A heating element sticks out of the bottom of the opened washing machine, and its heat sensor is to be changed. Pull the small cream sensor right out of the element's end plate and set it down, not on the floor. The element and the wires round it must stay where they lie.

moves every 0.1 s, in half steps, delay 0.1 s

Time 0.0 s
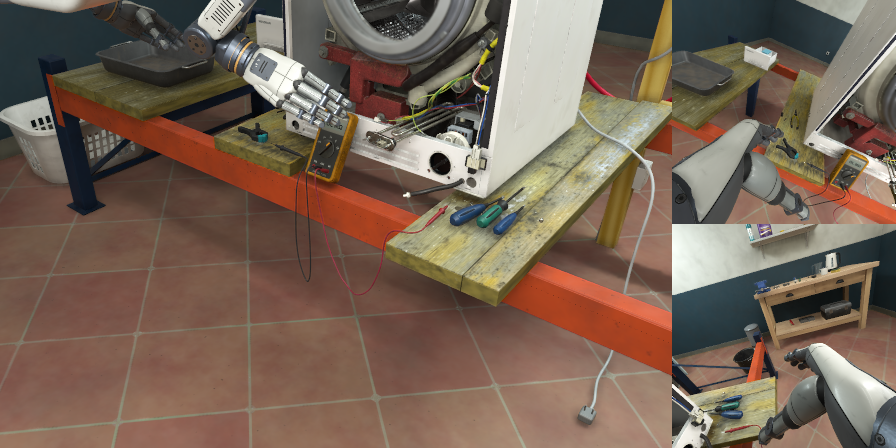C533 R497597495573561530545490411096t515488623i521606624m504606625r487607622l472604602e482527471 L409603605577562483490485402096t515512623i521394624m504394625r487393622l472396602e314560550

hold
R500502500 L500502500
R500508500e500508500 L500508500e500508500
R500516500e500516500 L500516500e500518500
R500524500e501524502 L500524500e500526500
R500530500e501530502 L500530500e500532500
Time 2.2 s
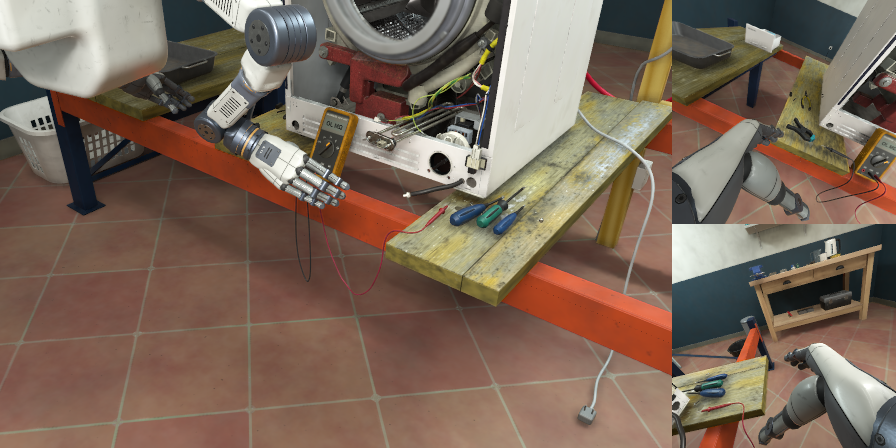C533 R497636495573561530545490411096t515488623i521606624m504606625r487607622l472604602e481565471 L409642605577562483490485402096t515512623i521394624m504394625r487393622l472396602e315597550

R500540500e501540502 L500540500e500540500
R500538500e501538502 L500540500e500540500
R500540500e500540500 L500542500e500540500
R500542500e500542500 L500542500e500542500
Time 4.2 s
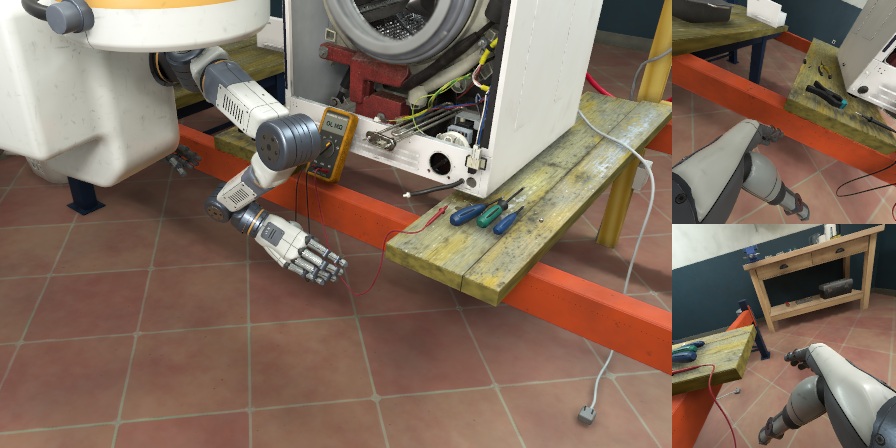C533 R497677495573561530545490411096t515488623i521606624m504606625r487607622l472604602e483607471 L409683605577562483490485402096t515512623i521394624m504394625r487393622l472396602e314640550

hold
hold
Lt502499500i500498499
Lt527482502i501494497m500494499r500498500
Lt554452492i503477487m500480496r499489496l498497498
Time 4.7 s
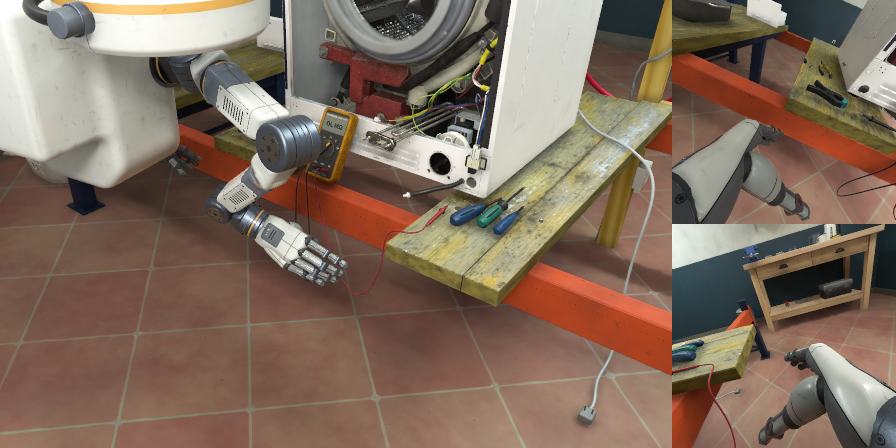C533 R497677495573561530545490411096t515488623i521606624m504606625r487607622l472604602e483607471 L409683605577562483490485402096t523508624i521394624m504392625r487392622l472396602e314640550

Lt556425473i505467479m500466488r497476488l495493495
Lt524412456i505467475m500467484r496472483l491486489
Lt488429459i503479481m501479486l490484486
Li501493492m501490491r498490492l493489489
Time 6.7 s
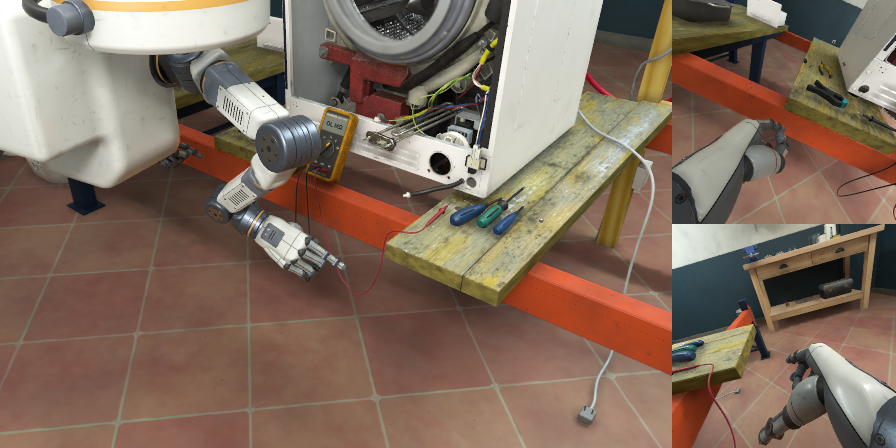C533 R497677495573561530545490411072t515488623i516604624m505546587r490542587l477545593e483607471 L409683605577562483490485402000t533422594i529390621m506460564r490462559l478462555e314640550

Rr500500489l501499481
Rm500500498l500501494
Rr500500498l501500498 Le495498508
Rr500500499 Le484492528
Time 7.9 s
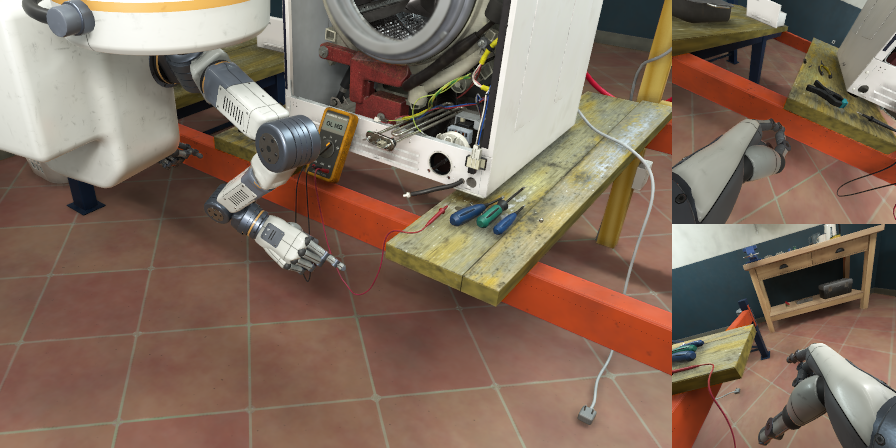C533 R497677495573561530545490411072t515488623i515606624m506544575r490540566l478539560e482607471 L409683605577562483490485402000t533422594i529390621m506460564r490462559l478462555e306633572

Rt500504501i500496501 L502500499e498482555
R501498502501500502500t500512501i500489501 L506496499503502501500e502492534
R503496505504500502500t500512501i500487501 L511492496508504502500e506504510
R505494509508498505500t500513500i500487500e525484518 L523488491516508504500e512516497
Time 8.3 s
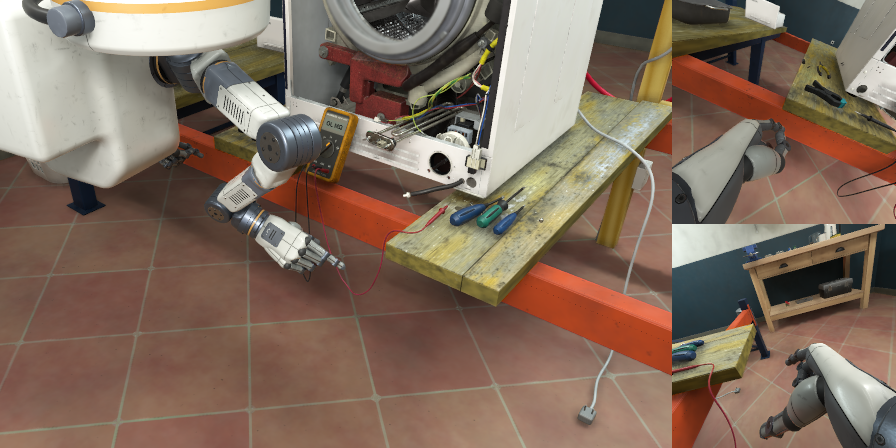C533 R497677496572562531545491411056t515498624i515595625m506544575r490540566l478539560e483606472 L411682604576563483489488401000t533422594i529390621m506460564r490462559l478462555e306631580

R506490510511498507500t500512500i500487500e535478528 L532482488524512505500e519524493
R508486514514498508500t500513500i500487500e543470537 L538478487529512506500e524528493
R510484517516498511500t500505500i500496500e547462549 L544476483534514506500
R512484521519498512500t501516499i501485499m500500498r500500498l501501498e551456558 L547476481534516506500
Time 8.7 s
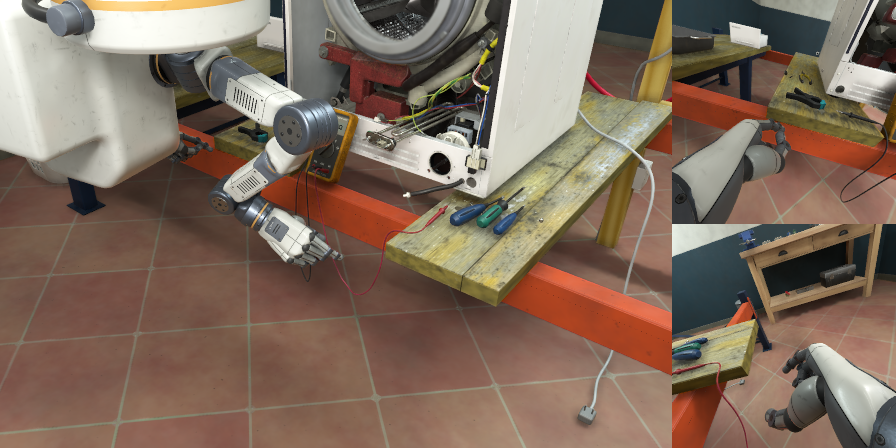C533 R499674499568563538547503412035t515512624i516580625m506544575r490540566l478539560e492599480 L418678601572569490480508402000t533422594i529390621m506460564r490462559l478462555e311637578

R512482521519498512500t500503500i500497500m500500499r499500500l501500500 L545476482535516507500
R512480521519498512500t499502500i499499500r500500501e541454566 L544476483533516508500
R512480521520498514500t499497500m500500501r500500501 L544476483532516507500
R515480521522496513500 L545476482534516506500
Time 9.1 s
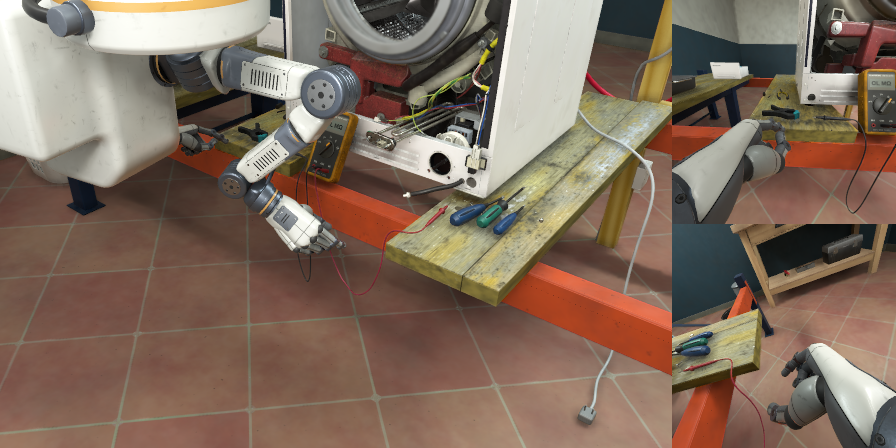C533 R501670503562563547547518413029t515516624i515576625m506544573r490540566l479539560e500592491 L427673598568574499469527409000t533422594i529390621m506460564r490462559l478462555e317642578

R515482521521496511500e512448544 L544476483534514506500e538528505
R515480521519498512500e503444528 L545476482534514506500e541524522
R514482520522498513500e501446532 L544476483532516507500e543518530
R516484519522496513500e499450538 L544476483532516507500e543512530
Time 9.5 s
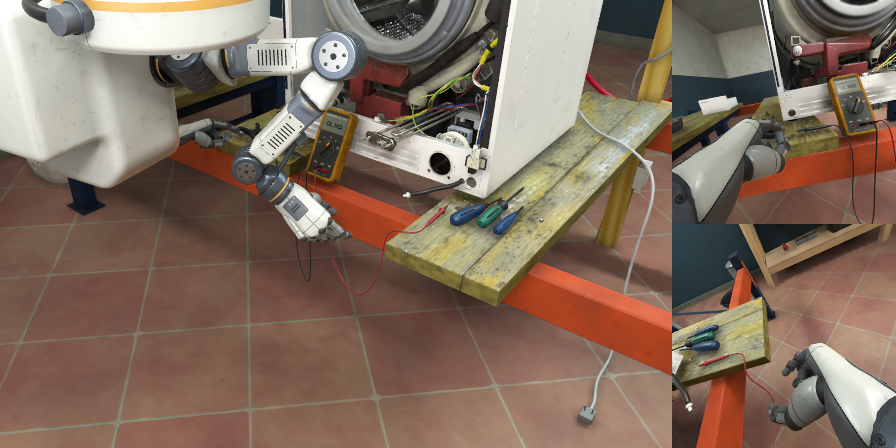C533 R504666508556560557546535419030t515516624i515577625m506544574r490540566l479539560e503581502 L436668595565575511458547423000t533422594i529390621m506460564r490462559l478462555e326647579

R516484519522496513500 L545478482534516506500e543514514
R515482521519496512500 L544478483534516506500e541516503
R513480522519498512500 L545478482533516508500e543514505
R512478523520498514500 L544476483533516508500e544510511
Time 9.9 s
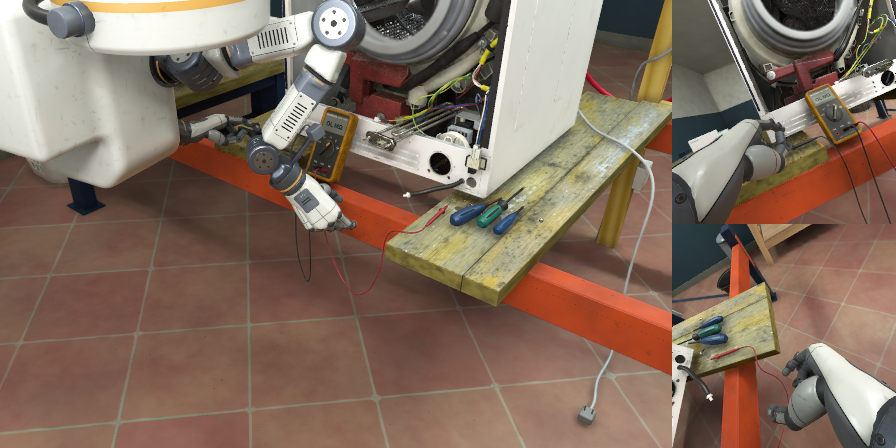C533 R508661513548554569543554428030t515516624i515577625m506544574r490540566l479539560e502568512 L447663591562575524445563445000t533422594i529390621m506460564r490462559l478462555e337651583

R512480523520498514500 L543476482534516506500e545508513
R512482521519498512500 L543478482534516506500e543506514
R514482520521496511500 L544478483532516507500e544504516
R515482521522496513500 L544478483532516507500e546500519
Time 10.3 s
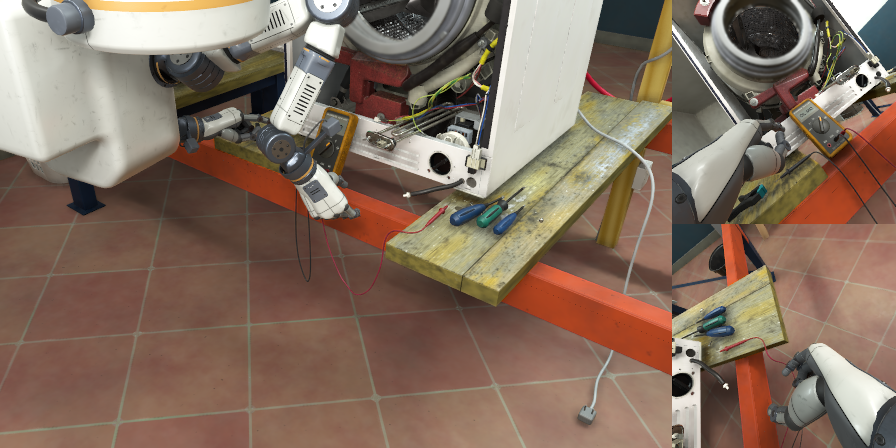C533 R510657517543548576539566436030t515516624i515577625m506544574r490540566l479539560e500562516 L456658588562571534438571466000t533422594i529390621m506460564r490462559l478462555e345653586

R513482522520498514500 L543478482532514507500e546498519
R514482520519498512500 L544478483532514507500
R514482520519496512500 L544478483534516506500
R512482521519496512500 L542480484534516506500
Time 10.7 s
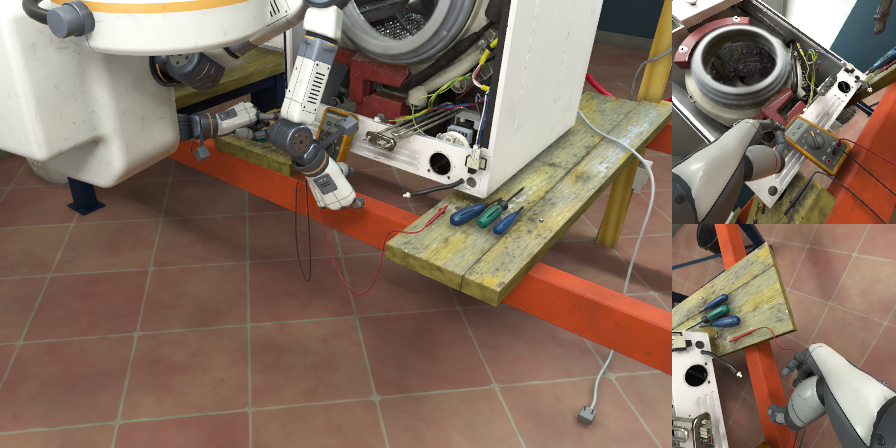C533 R513653522537540584533579448030t515516624i515577625m506544574r490540566l479539560e497556518 L465653585563565544431572491000t533422594i529390621m506460564r490462559l478462555e355652589

R513482522522498513500 L542480484532516507500
R515482521522498513500 L544478483532516507500
R515482521520498514500 L544478483532516507500
R513482522519498512500e495494503 L544478483535516507500e551478528
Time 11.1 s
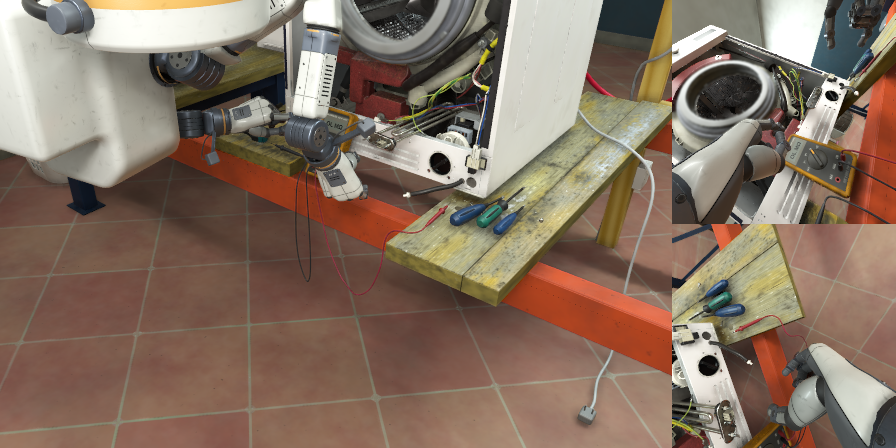C533 R515649527532530590526588461030t515516624i515577625m506544574r490540566l479539560e495552517 L475648582565556551428568517000t533422594i529390621m506460564r490462559l478462555e365650594

R513484522521498511500 L542478484535516507500e552474529
R513488525521498511500 L542480484532516507500e549472524
R511490526519498512500 L540484485529514506500e544470520
R512492528518496510500 L540488485529514506500
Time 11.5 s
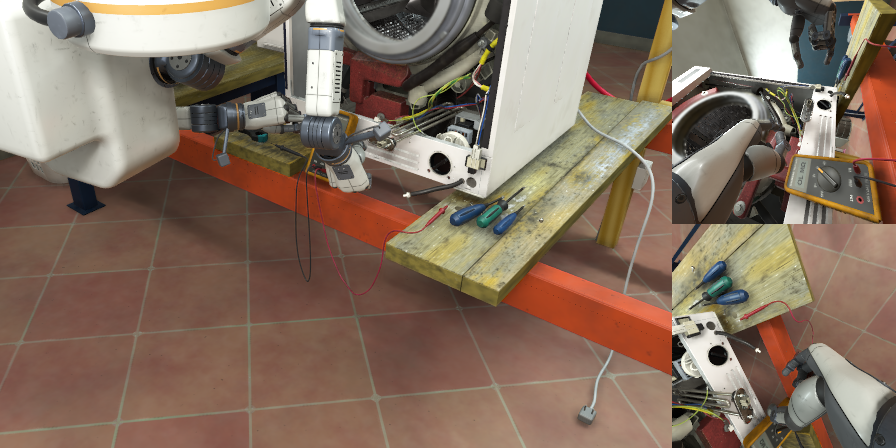C533 R518645533528519594519595475030t515516624i515577625m506544574r490540566l479539560e494551517 L484643578569546556429557541000t533422594i529390621m506460564r490462559l478462555e376645599

R511496531518496510500 L540494485529514506500
R510500533516498511500 L538498487526514505500
R510502533515500510500 L537502488526512505500
R509504534515498510500 L535504489524512505500
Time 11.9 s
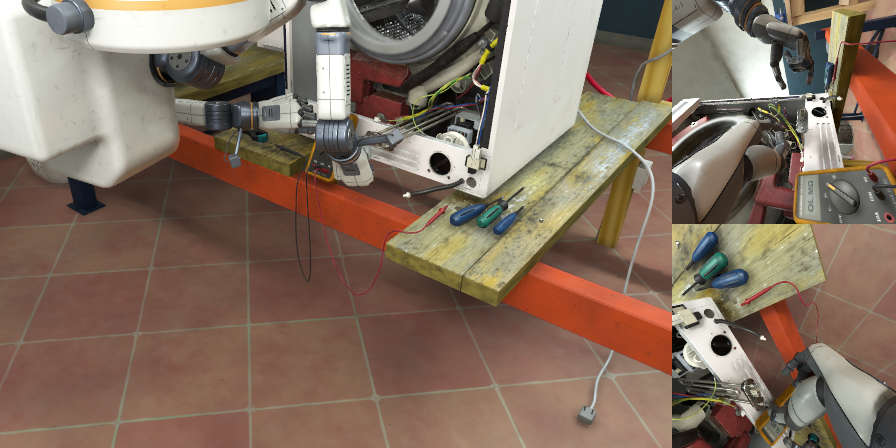C533 R521644540525508597510599489030t515516624i515577625m506544574r490540566l479539560e495552515 L494642575573535559432541561000t533422594i529390621m506460564r490462559l478462555e387637602

R510506536514498508500 L535506489524512505500
R508506533511498507500 L532506488524510505500e525490492
R506506529511498507500 L532506488522510506500e523492488
R504506523509500507500 L527504491516510504500e518492492
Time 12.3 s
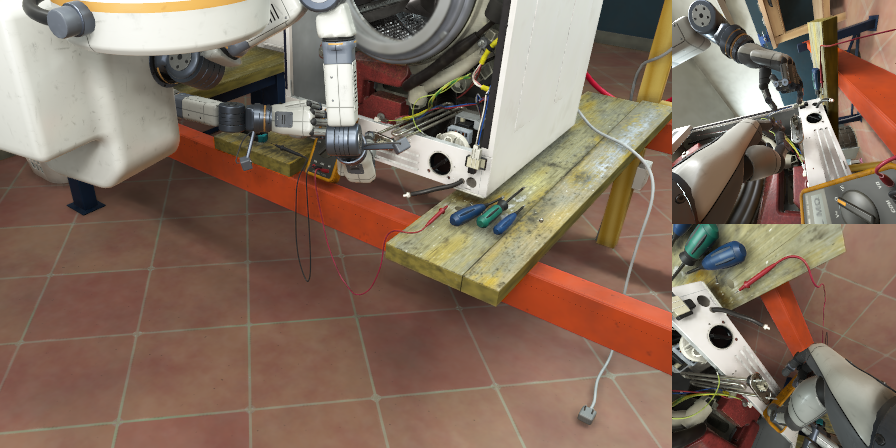C533 R522645548523500597504600499030t515516624i515577625m506544574r490540566l479539560e497556513 L501643573576528558436526572000t533422594i529390621m506460564r490462559l478462555e393634601

R504504514506500503500 L520502495513506502500e513494495
R502500508 Le507498496
L503502498503502501500
L500500500
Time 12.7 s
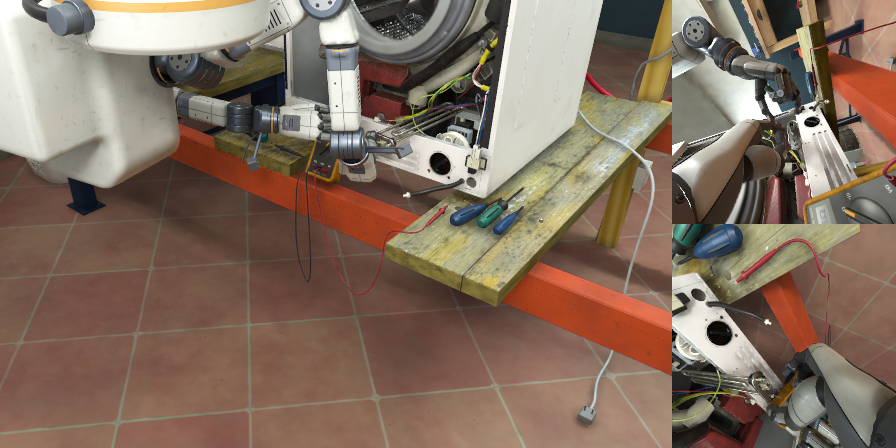C533 R523646550523497597503600502030t515516624i515577625m506544574r490540566l479539560e498557512 L504643572578525558437521575000t533422594i529390621m506460564r490462559l478462555e395634600

hold
R500502500t500505500i500496500
R505504509t500506500i500495500 L502502503
R514508520501498502500 L506502503
R518508527t500504500i500495500 L509502504
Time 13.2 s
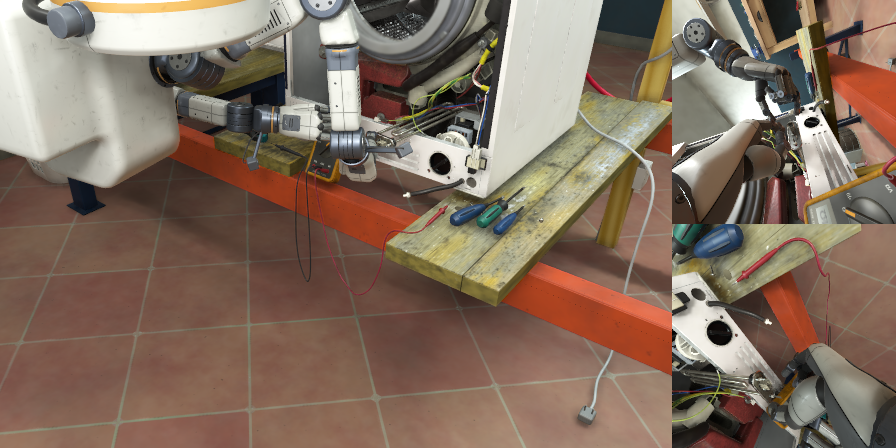C533 R523646550523497597503600502025t515519624i515574625m506544574r490540566l479539560e498557512 L504643572578525557438521575000t533422594i529390621m506460564r490462559l478462555e395633600

R519506528t500503500i500496500e506508510 L510502506
R517504525t500503500i500495500 L510502506
R516502519t500504500i500495500 L510502506
R508500509t500504500 L509502504
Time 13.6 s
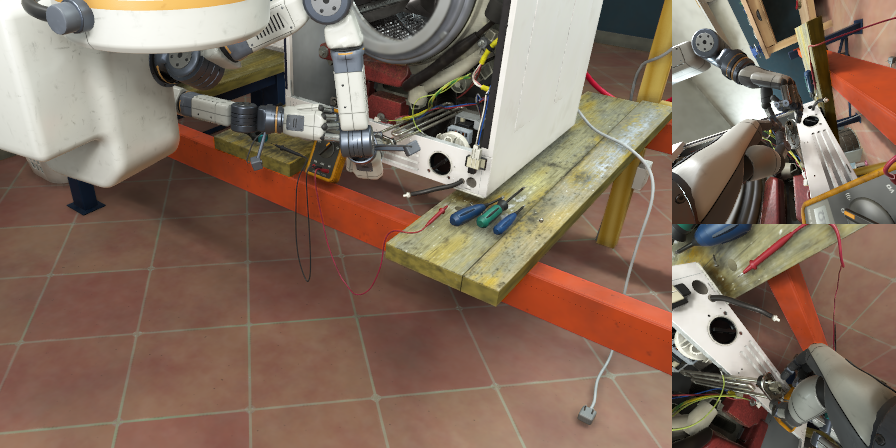C533 R527647556522497597502600503018t515524624i515569625m506544574r490540566l479539560e499559513 L506644573578525557438521575000t533422594i529390621m506460564r490462559l478462555e396633599

Rt500504500i500495500 L510502506500498500500
Rt500504500i500495500 L510502506
Rt500504500i500495500 L509502507
R501500502t500504500i501495500 L508500505
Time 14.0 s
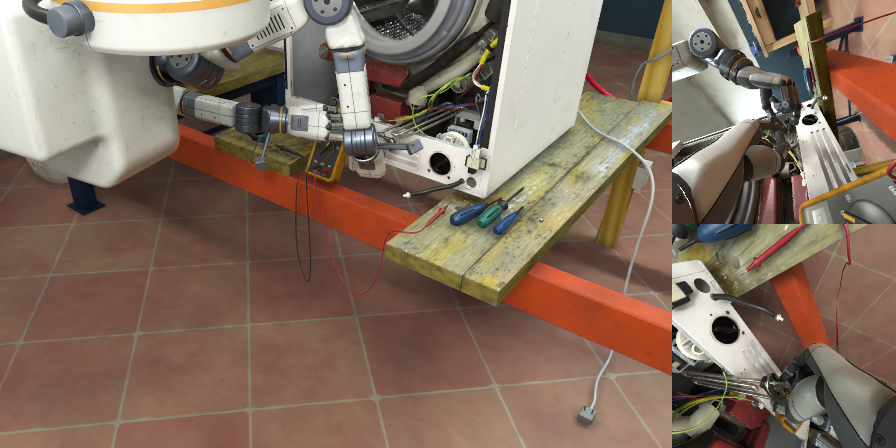C533 R528647557522497597502600503009t515529624i515563625m506544574r490540566l479539560e499559513 L509644574577525558437521575000t533422594i529390621m506460564r490462559l478462555e398632598

Rt500504500i501495500 L508500505
R500500500t500504500i501495500 L508502505
Rt500504500i500500499 L506500506
Rt500504500i500501499 L505500504
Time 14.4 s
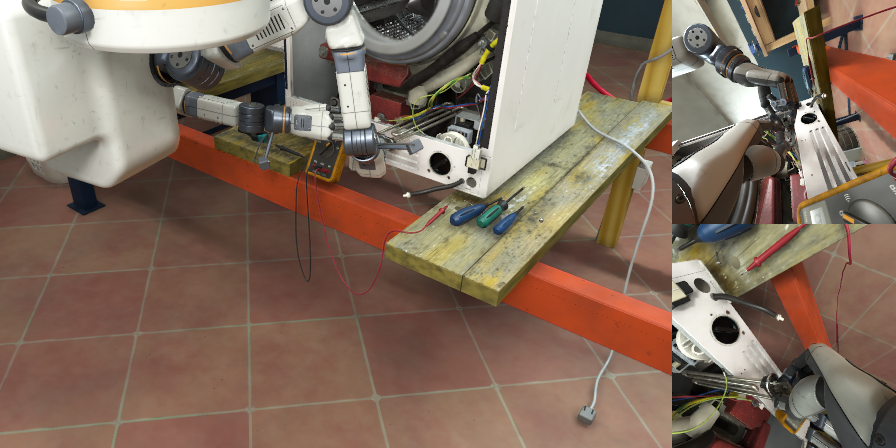C533 R529648558522497597502600503003t515533624i516559626m506544574r490540566l479539560e499559513 L510645575577525558437521575000t533422594i529390621m506460564r490462559l478462555e398632598

Rt500503499i501494498l500501499 L505502504
Rt501514495i503482494m500500498r500500498l500501498 L505502504
Rt503527488i505469487m500500497r500500497l500500497 L505500504
Rt505537480i508461477m500500497r500500497l501500497 L504500502
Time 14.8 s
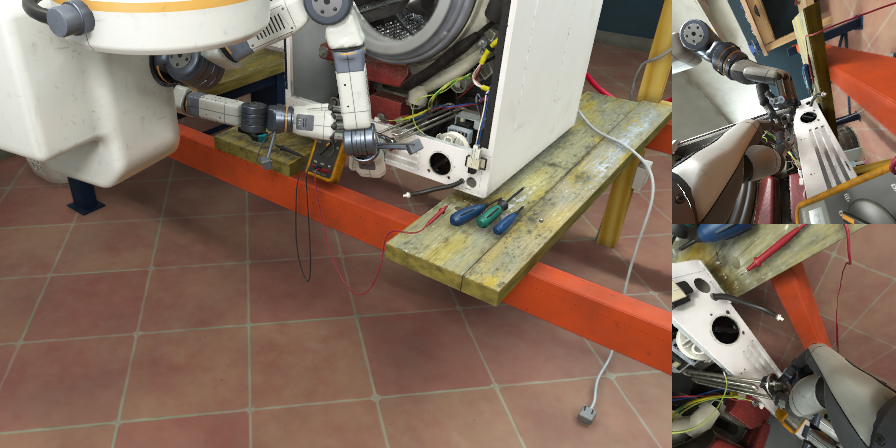C533 R528647558522497597502600503002t515535624i516559626m506544574r490540566l479539559e499559513 L511645576577525558437521575000t533422594i529390621m506460564r490462559l478462555e399632597

Rm500500497r500500497
Ri508460476m500500497r500500497l501501498
Ri509459475m500500497r500500497l500500498
Rt504534482m500500497r500500497l500500498
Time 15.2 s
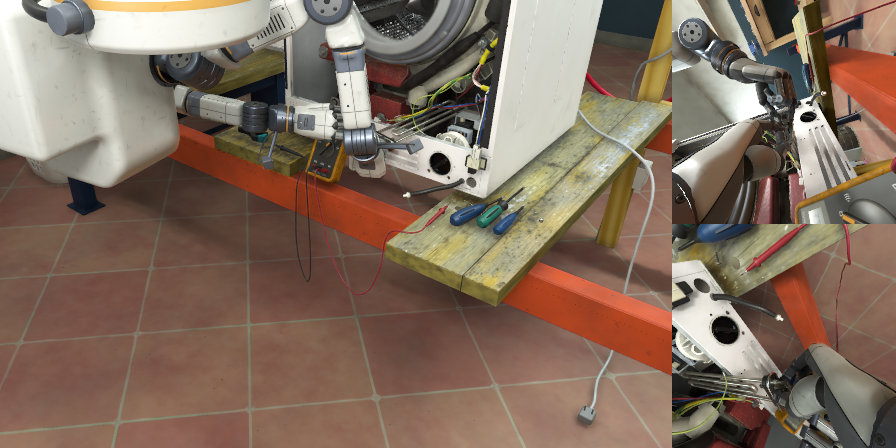C533 R528648558522497597502600502000t516538623i516560626m506544569r490540561l479540555e499559514 L512645577577525558437521575000t533422594i529390621m506460564r490462559l478462555e399632597

Rm500500497r500500497l500500498
L502500503
Rm500500497r500501498l500501498 L505500504
R500498500 L506500506
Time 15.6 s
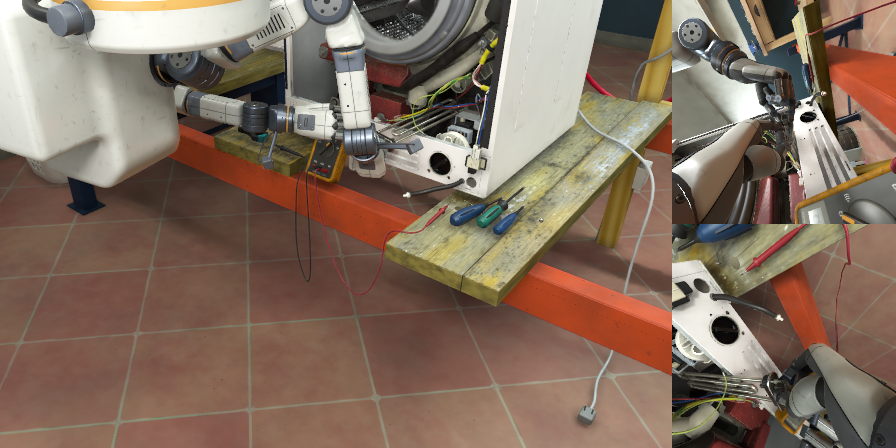C533 R528648558522498597502600502000t516538623i515560626m506544566r490540558l479540553e499559514 L512645577577525558437521575000t533422594i529390621m506460564r490462559l478462555e399632597

L505500504
R499498498i509458474m500501498r499501499l500501499
R495498496
R494498494
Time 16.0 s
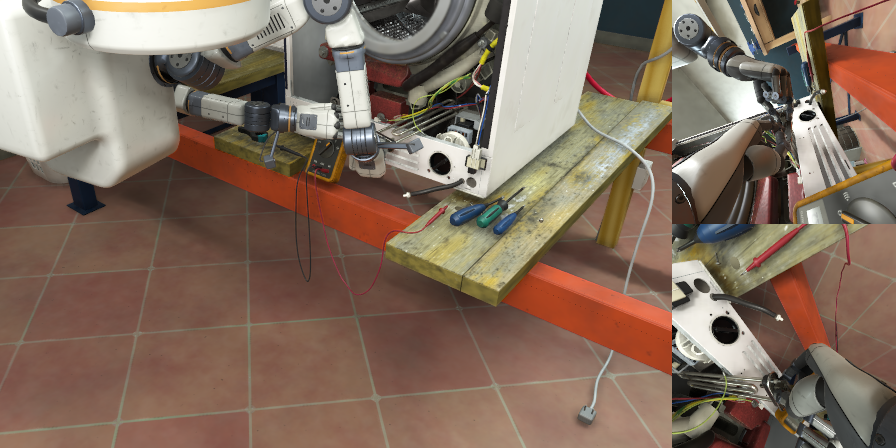C533 R528647557522498597502600502000t516538623i515560626m507545564r490541557l478541552e499559514 L513645578577525558437521575000t533422594i529390621m506460564r490462559l478462555e400631597

R494498494t503533483r500502499
R494498494
R494498494
R491500493
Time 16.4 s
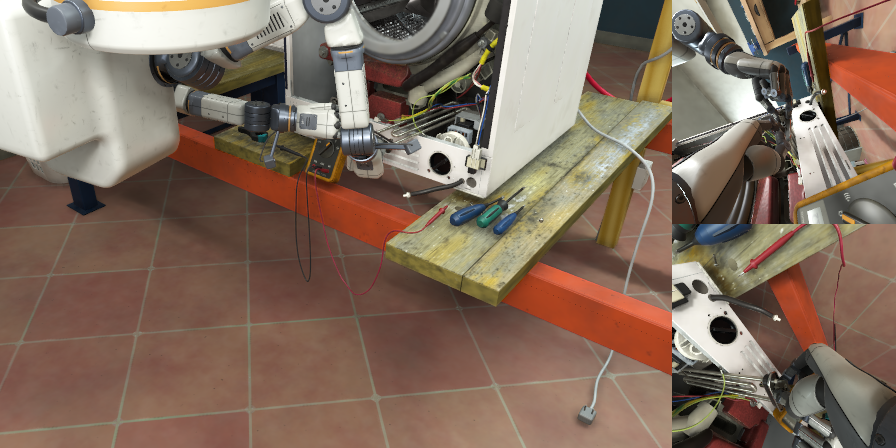C533 R527647556522498597502600502000t516538623i515560626m507545563r490543556l478542551e499558513 L513645578578525558437521575000t533422594i528390621m506460564r490462559l478462555e400631597

R490500492
R489500490
R488502491 Li500502501
R484502489
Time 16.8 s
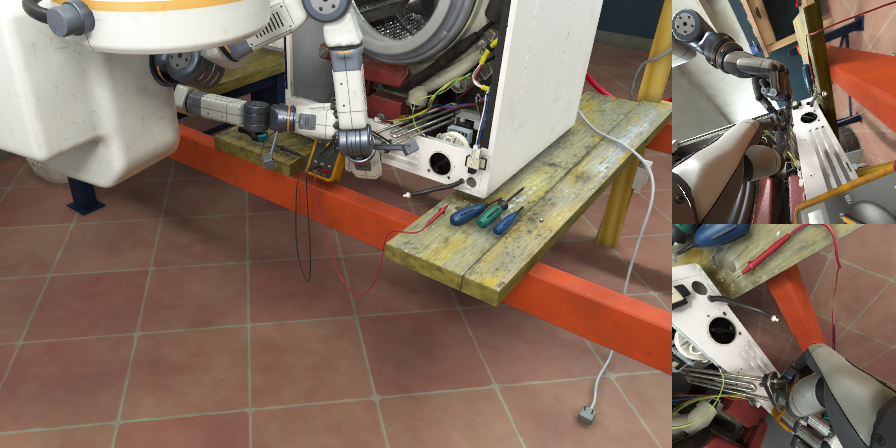C533 R526647555523497597502600502000t516538623i516560626m507545563r490543556l478541551e498558513 L513645577578525557438522576000t533422594i529388620m506460564r490462559l478462555e399631597

R482502485 Li499504502
R477504481i508459474 Li498505502
R472506477t501535481i508460475 Li498506503
R477502477 Li499504502
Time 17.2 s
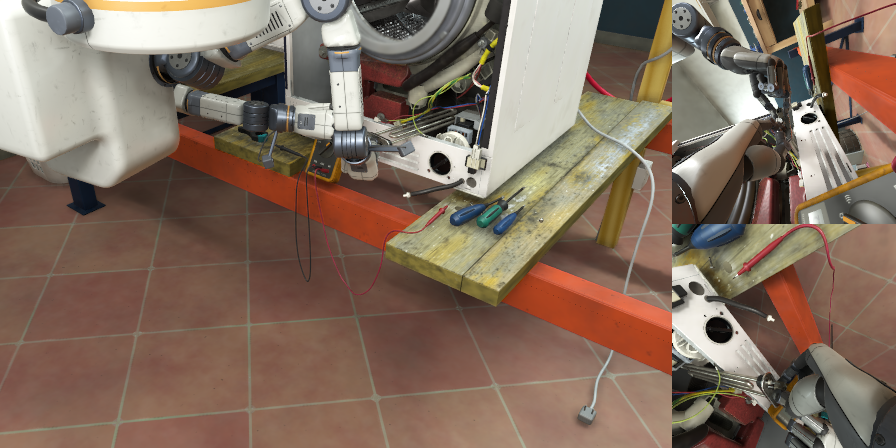C533 R523647553522497597502600503000t516538623i516557625m507545563r490543556l478541551e498558512 L513645577578525557438521576000t533422594i529390621m506460564r490462559l478462555e399631598

R475502478
R475502478t509533483 Li500501500
R478500478
R483500482t517533483i506467478e500502504
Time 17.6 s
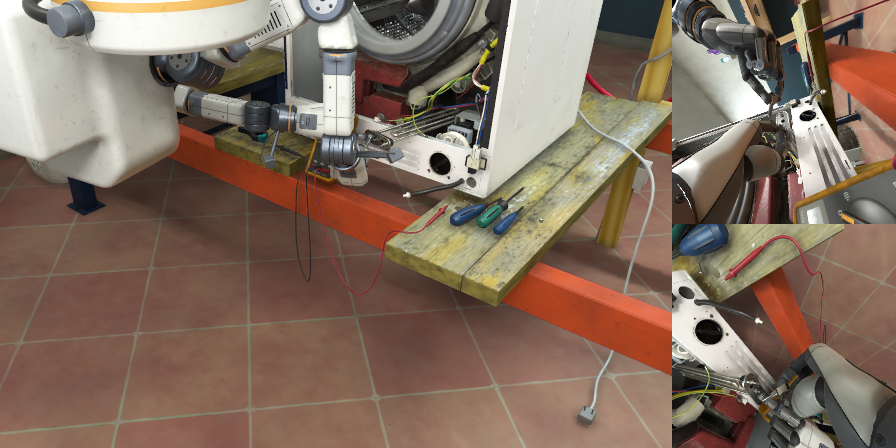C533 R518648548522497597502600503000t502540621i518551624m507545563r490543556l478541551e498558510 L513645578577525558437521575000t533422594i528393623m506460564r490462559l478462555e400631597

R486502488t520528486i505475483 Li500497499
R490502492t510513493i500498500
hold
Rt506482511i495525515m500497512r500497510l501498509
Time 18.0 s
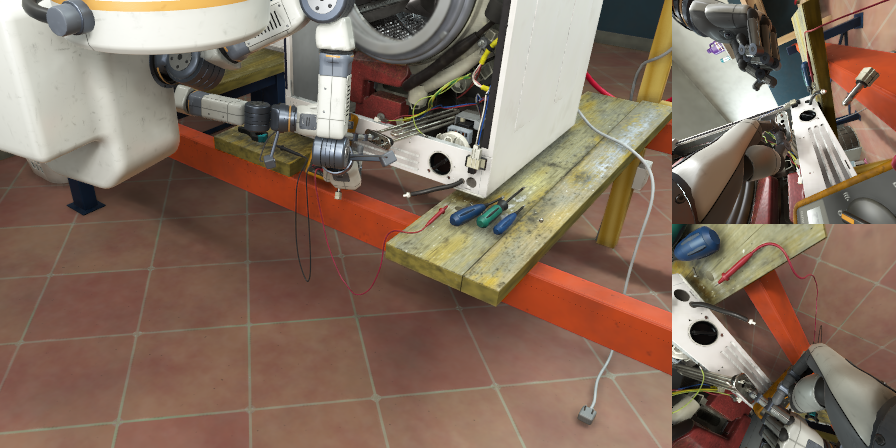C533 R514648545522497597502600503000t509558614i522526610m507547562r490543556l478541551e498559511 L513645578577525558437521575000t533422594i528391622m506460564r490462559l478462555e400632597

hold
hold
Rt506492504l500500502
Rt506494503i498511505l500500499
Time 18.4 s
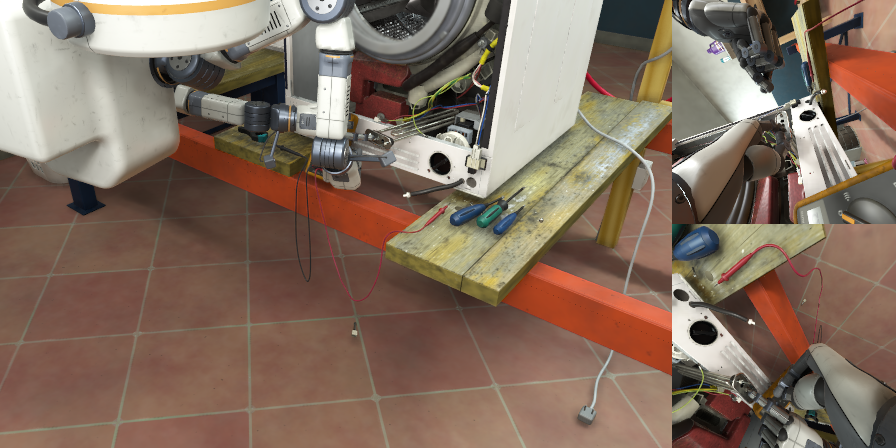C533 R514648545522497597502600503000t509550621i519538620m507544574r490540566l479539560e498559511 L513645578577525558437521575000t533422594i528390622m506460564r490462559l478462555e400632597

Rt506495502i499510504m500500497r500501498l500500497
Ri499508504r500500497
Rt506496502i500507503m500500497r500500497l500500497
Ri500508504m500500497r500500497
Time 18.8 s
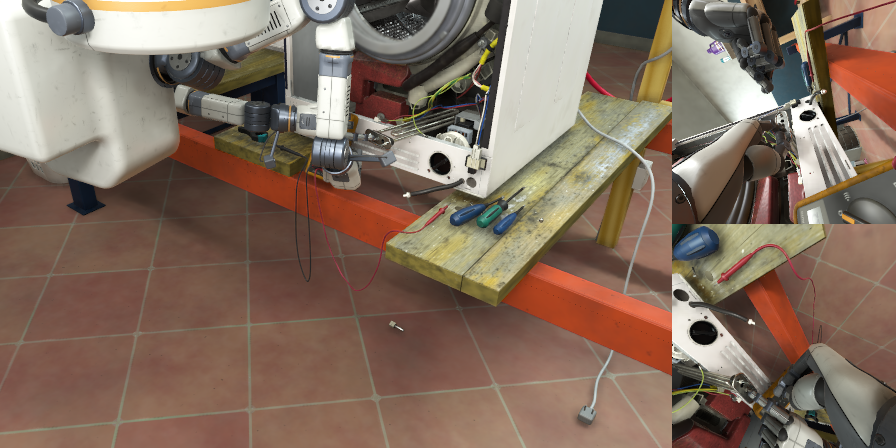C533 R514648545522497597502600503000t508550621i519539621m507544572r490540564l478539557e498559511 L513645578577525558437521575000t533422594i528390622m506460564r490462559l478462555e400632597

Rt505496502r500501498l501501498
Rm500500498
Rt504494503i500510504m500499501r500500501l501500501
Rm500499503r500500503l500499503
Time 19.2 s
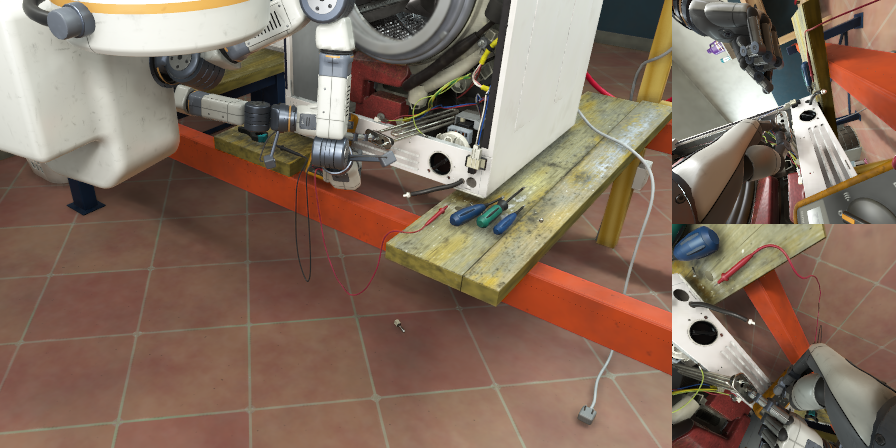C533 R514648545522497597502600503000t508550621i519541622m507544569r490541561l479540555e498559511 L513645578577525558437521575000t533422594i528390622m506460564r490462559l478462555e400632597

Rr500500503l500499503
Ri501506502m500500503r500500503l500499503
Ri501506502
Rt503495501l500500501
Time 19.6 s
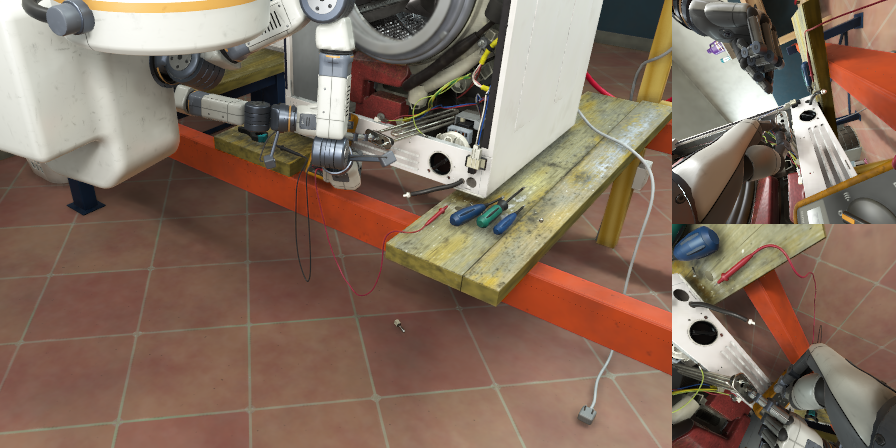C533 R514648545522497597502600503000t508548622i520545624m507543573r490541565l479539559e498559511 L513645578577525558437521575000t533422594i528390622m506460564r490462559l478462555e400632597

Rm500500501
hold
Rt503497502i501505502
Rt503498501
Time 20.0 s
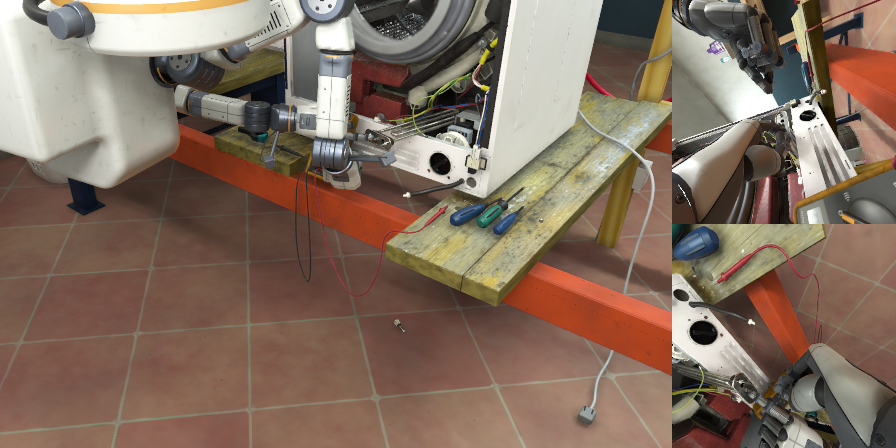C533 R514648545522497597502600503000t509547622i520545624m506543574r490541566l479539559e498559511 L513645578577525558437521575000t533422594i528390622m506460564r490462559l478462555e400632597

hold
Rt502496501i500505501
Rt502497501i501503501
hold
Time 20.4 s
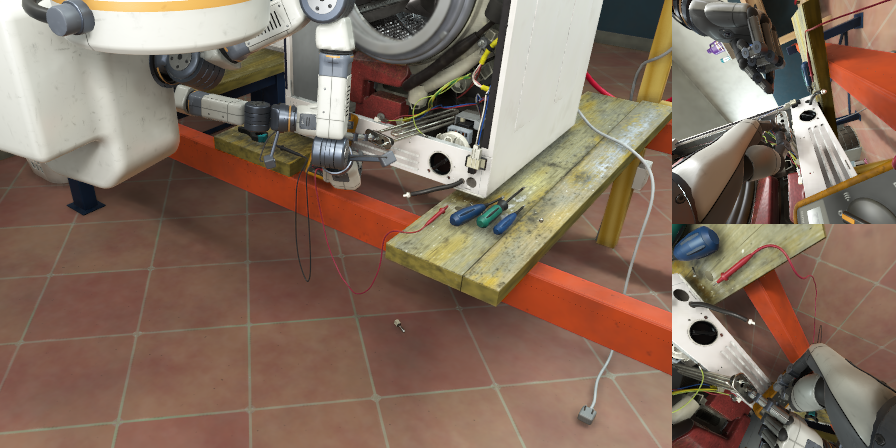C533 R514648545522497597502600503000t509547622i521547625m506543574r490541566l479539559e498559511 L513645578577525558437521575000t533422594i528390622m506460564r490462559l478462555e400632597

hold
Rt502499501m500500499
hold
Ri500504501
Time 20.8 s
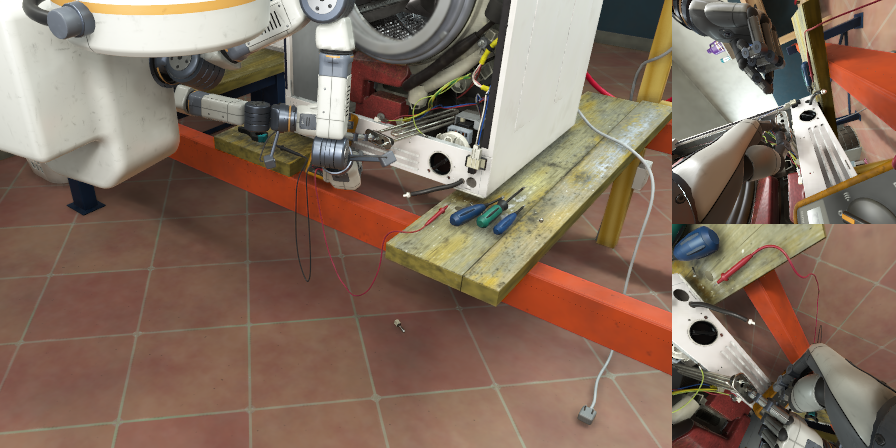C533 R514648545522497597502600503000t509546622i521546624m506543574r490541566l479539559e498559511 L513645578577525558437521575000t533422594i528390622m506460564r490462559l478462555e400632597

Rt502497501
Ri500505502m500500501
Ri500505502
Rt502499501
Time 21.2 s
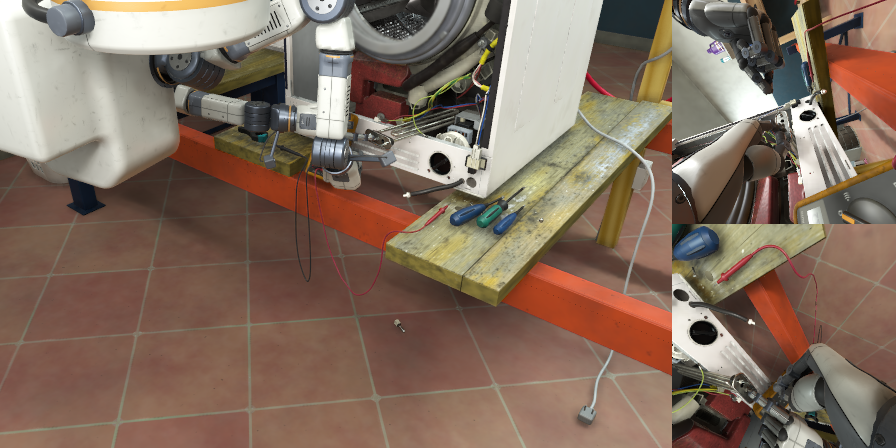C533 R514648545522497597502600503000t509545622i521546624m507543573r490541566l479539559e498559511 L513645578577525558437521575000t533422594i528390622m506460564r490462559l478462555e400632597

Ri501503501
Rt502502499i501498499m500500499r500500499l500500499
Rt501502500i501499500
Rt499490502i500511503m499500508
Rt500472505i502531505m498507529
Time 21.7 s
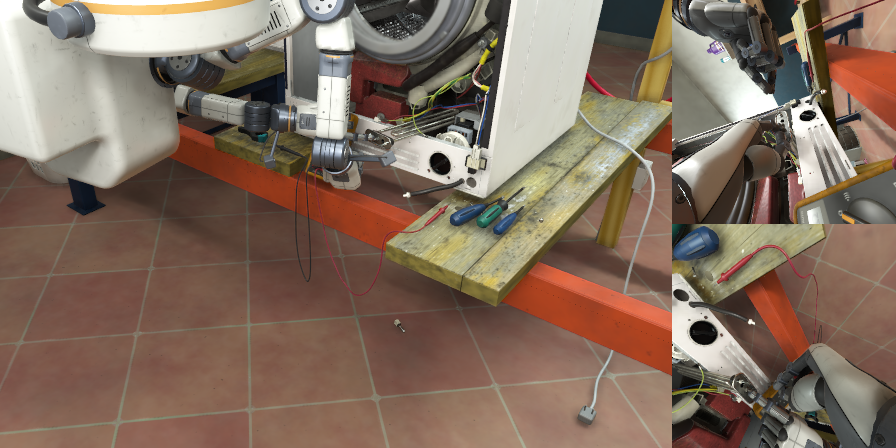C533 R514648545522497597502600503000t510546622i522548625m507543573r490541565l478539559e498559511 L513645578577525558437521575000t533422594i528390622m506460564r490462559l478462555e400632597

Rt502459503i503543502m499541548r500500501
Rt504460499i503539497m500555540l501500501
Rt503467495m500548519
Rt502480496i500513497m502523503
